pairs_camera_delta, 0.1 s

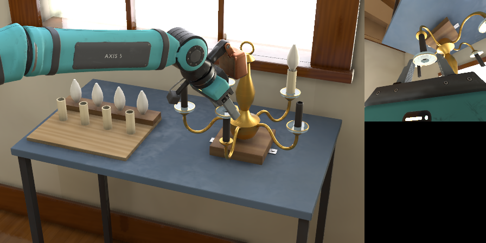R 107 -31 1486, 47 57 68, -56 -40 72, 56. Base. Camera 912, -1 -87 -49

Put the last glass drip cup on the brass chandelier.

position x=+0 y=+11 z=+6 rotation rx=+0.0 ry=+0.0 rz=+0.0 grip=-5 | base forward=+0 left=+0 turn_left=+0.0
